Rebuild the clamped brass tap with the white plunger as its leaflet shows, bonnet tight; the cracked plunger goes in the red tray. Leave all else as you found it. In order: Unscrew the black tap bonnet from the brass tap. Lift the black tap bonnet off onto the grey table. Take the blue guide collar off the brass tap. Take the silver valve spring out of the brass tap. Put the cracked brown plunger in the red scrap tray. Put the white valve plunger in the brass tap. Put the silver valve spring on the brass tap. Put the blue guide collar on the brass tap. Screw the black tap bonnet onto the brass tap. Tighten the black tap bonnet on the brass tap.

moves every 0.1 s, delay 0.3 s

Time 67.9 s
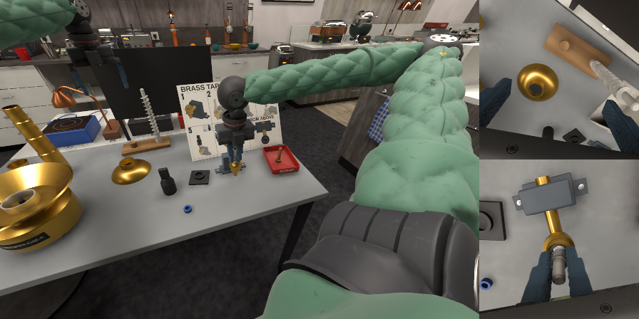C539 R501594366500600500595500532018e625520375 L390550406500600500576500565110e366514282

hold
R500498498500500500522
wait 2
R500499499
R500493499
R500483499
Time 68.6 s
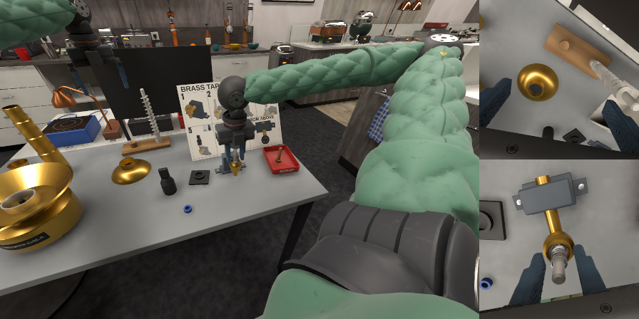C539 R501593366500600500595500532040e625520375 L390550406500600500576500565110e366514282

R495472495501500500504
R487467487
R475472476e468464508
R464484466e451457513
R458495460e439454515
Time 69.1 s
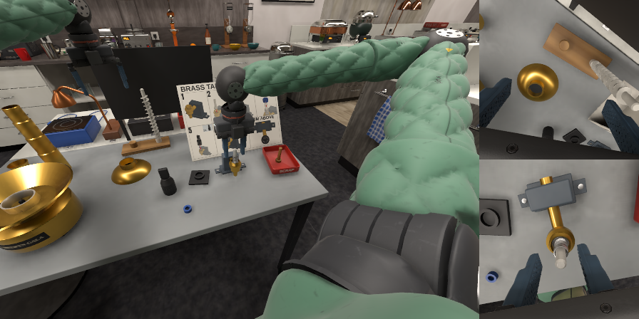C539 R500586365500600500595500532044e625518374 L390550406500600500576500565110e366514282

R456499459e434456513
R456502459e431462511
R457506459e429468510
R461516463e430478510
R469531470e434491512
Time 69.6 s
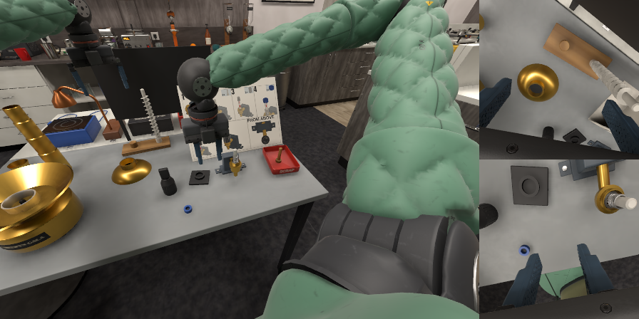C539 R481581348501600501595499532044e601495379 L391551406500600500576500565110e366514282

R479544479e443505515
R489549489e457516517
R497546495
R500536498
R500520498
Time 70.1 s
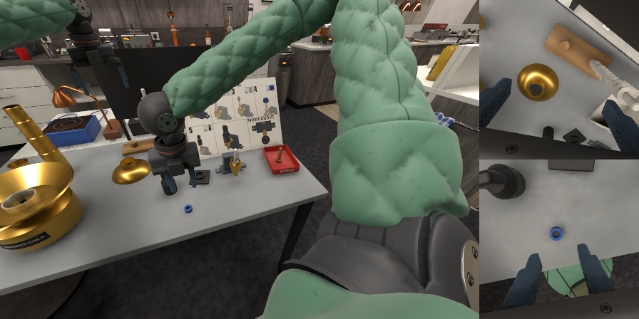C539 R466595333501600501595499532044e568484383 L391550406500600500576500565110e367514283

R500508498
hold
hold
hold
R499505499
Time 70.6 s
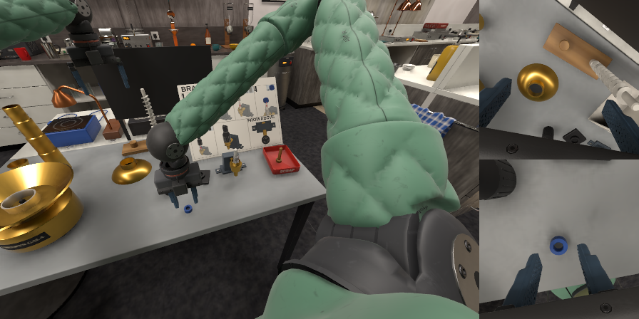C539 R465609332500600500595500532044e558489387 L391550406500600500576500565110e367514282

R499512499
R500515499e491514508
R500514499
R500510499
R500507498
R500503498
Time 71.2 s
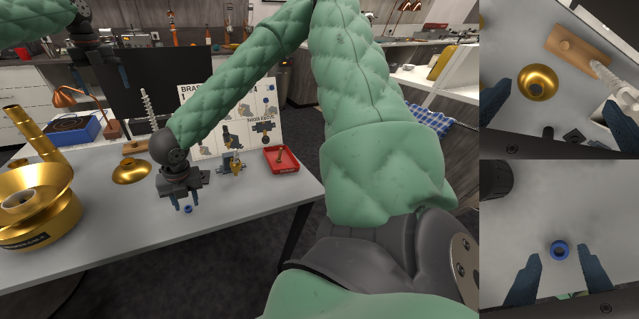C539 R465613333500600500595500532044e556491388 L391550406500600500576500565110e367514282

R500500499500500500500
hold
hold
R500499499500500500474
hold
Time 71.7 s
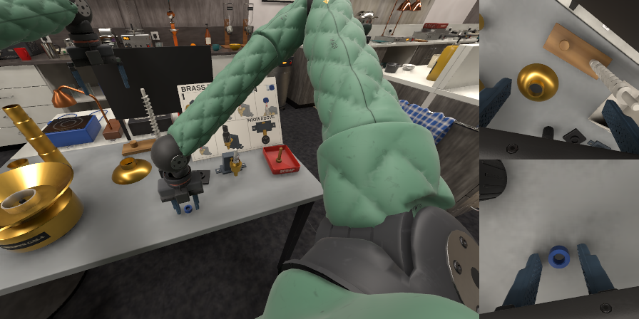C539 R465617332500600500595500532044e554493389 L391550406500600500576500565110e367514282

hold
hold
R500497498
R500488498
R500476499500500500494
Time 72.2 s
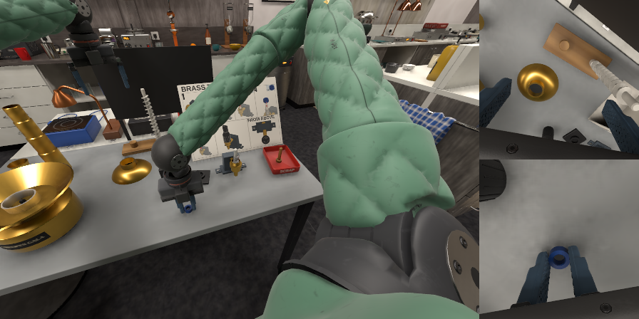C539 R465617333500600500595500532023e554494389 L391550406500600500576500565110e367514282

R500462499e518488492
R500452499e523486490
R500447498e524486489
R500444500e525486488
R504444503e530489488
